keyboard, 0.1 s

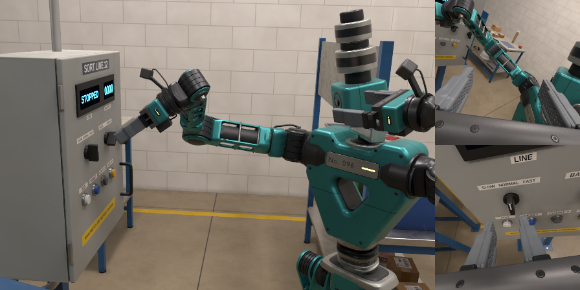R -220 241 1023, -81 59 -6, -4 4 100, 34. L 286 135 887, -58 7 81, 77 -29 57, 94. Camera 1527, 1 25 97, 100 -3 0

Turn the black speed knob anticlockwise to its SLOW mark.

R> a4 f3 w1 i1 e1
